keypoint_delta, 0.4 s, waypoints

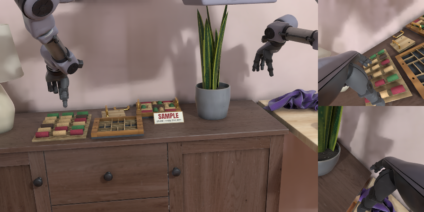R 434 313 1485, -1 100 0, -28 0 96, 96, tips 15 -12 123, 26 105 124, 5 106 125, -16 106 122, -40 102 103. L -368 357 1283, 0 100 0, 28 0 -96, 96, tips 15 12 123, 26 -105 124, 5 -106 125, -11 -40 66, -27 -37 60. Base. Camera 499, -1 29 96, 100 3 0

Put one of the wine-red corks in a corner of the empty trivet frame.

R500500500500500500500500500 L507506510491502505489498495t500494501i499506501m500506500r500500500l500500500 B500501500
